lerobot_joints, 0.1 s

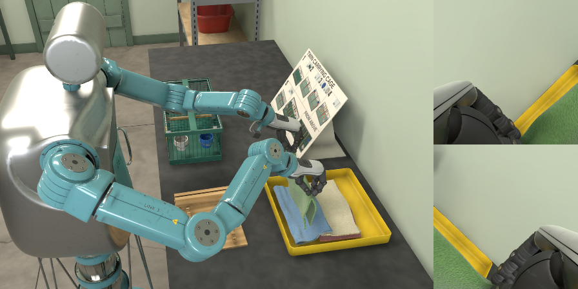R joints 65 19 -60 83 20 -70 52, 648 -98 1021, 24 0 -97, 97 4 24, 0, tips 15 36 124, 21 51 126, 6 49 126. L joints 59 16 -50 83 15 -73 45, 648 99 1020, 24 -1 -97, -97 3 -24, 0, tips 16 -37 125, 22 -51 126, 5 -50 125. Torso joints 366. Base. Camera 259 -943 1855, 11 79 -60, 99 -15 -1
{"right_j1.pos": 65.3, "right_j2.pos": 19.4, "right_j3.pos": -59.8, "right_j4.pos": 82.7, "right_j5.pos": 19.8, "right_j6.pos": -70.4, "right_j7.pos": 52.0, "right_grip.pos": 0, "right_thumb_x.pos": 14.9, "right_thumb_y.pos": 36.4, "right_thumb_z.pos": 124.3, "right_index_x.pos": 21.3, "right_index_y.pos": 51.2, "right_index_z.pos": 125.9, "right_middle_x.pos": 6.4, "right_middle_y.pos": 49.0, "right_middle_z.pos": 125.6, "left_j1.pos": 59.5, "left_j2.pos": 15.6, "left_j3.pos": -49.6, "left_j4.pos": 82.6, "left_j5.pos": 14.5, "left_j6.pos": -72.7, "left_j7.pos": 44.8, "left_grip.pos": 0, "left_thumb_x.pos": 16.4, "left_thumb_y.pos": -37.4, "left_thumb_z.pos": 124.6, "left_index_x.pos": 21.6, "left_index_y.pos": -50.6, "left_index_z.pos": 125.8, "left_middle_x.pos": 5.0, "left_middle_y.pos": -50.3, "left_middle_z.pos": 125.4, "t1.pos": 365.6, "forward.pos": 0.0, "left.pos": 0.0, "turn_left.pos": 0.0}

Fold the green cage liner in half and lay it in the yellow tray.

{"right_j1.pos": 65.3, "right_j2.pos": 19.5, "right_j3.pos": -59.7, "right_j4.pos": 82.7, "right_j5.pos": 19.8, "right_j6.pos": -70.4, "right_j7.pos": 52.0, "right_grip.pos": 0, "right_thumb_x.pos": 19.8, "right_thumb_y.pos": 70.5, "right_thumb_z.pos": 107.1, "right_index_x.pos": 18.5, "right_index_y.pos": 25.9, "right_index_z.pos": 112.8, "right_middle_x.pos": 4.8, "right_middle_y.pos": 37.0, "right_middle_z.pos": 118.9, "left_j1.pos": 59.5, "left_j2.pos": 15.6, "left_j3.pos": -49.6, "left_j4.pos": 82.6, "left_j5.pos": 14.5, "left_j6.pos": -72.7, "left_j7.pos": 44.8, "left_grip.pos": 0, "left_thumb_x.pos": 19.8, "left_thumb_y.pos": -73.2, "left_thumb_z.pos": 106.2, "left_index_x.pos": 18.2, "left_index_y.pos": -27.1, "left_index_z.pos": 113.1, "left_middle_x.pos": 4.9, "left_middle_y.pos": -38.3, "left_middle_z.pos": 118.6, "t1.pos": 365.6, "forward.pos": 0.0, "left.pos": 0.1, "turn_left.pos": 0.0}
